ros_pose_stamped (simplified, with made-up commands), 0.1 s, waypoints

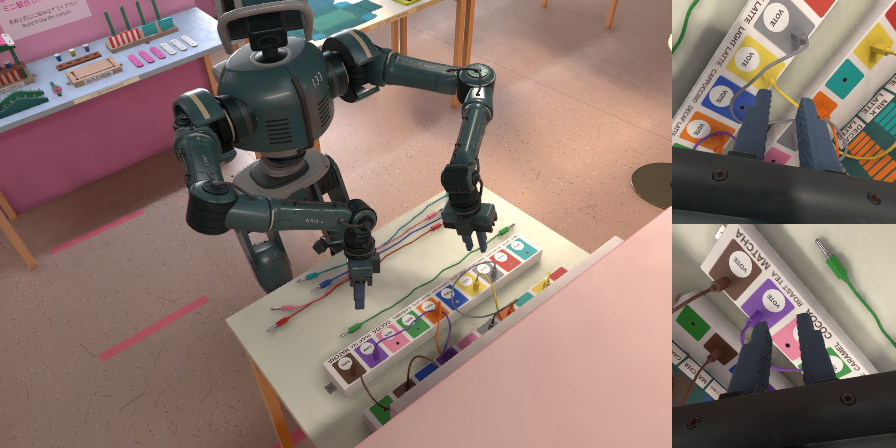R 474 -111 158, 18 -21 -96, -83 49 -27, 22. L 537 190 178, 17 18 -97, 87 43 23, 22. Base. Camera 1120 -528 1119, -63 37 -68, 58 81 -9
right_pose: {position: {x: 0.4744, y: -0.1106, z: 0.1578}, orientation: {x: -0.484, y: 0.864, z: -0.138, w: 0.029}}
right_gripper: {position: 0.0223}
left_pose: {position: {x: 0.5367, y: 0.1904, z: 0.1780}, orientation: {x: 0.521, y: 0.844, z: 0.123, w: 0.026}}
left_gripper: {position: 0.0223}
base: {forward: 0.0000, left: 0.0000, turn_left: 0.000}

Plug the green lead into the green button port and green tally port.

right_pose: {position: {x: 0.4655, y: -0.1016, z: 0.1569}, orientation: {x: -0.510, y: 0.844, z: -0.166, w: -0.008}}
left_pose: {position: {x: 0.5167, y: 0.2256, z: 0.1770}, orientation: {x: 0.540, y: 0.827, z: 0.154, w: -0.019}}
base: {forward: 0.0000, left: 0.0003, turn_left: 0.000}
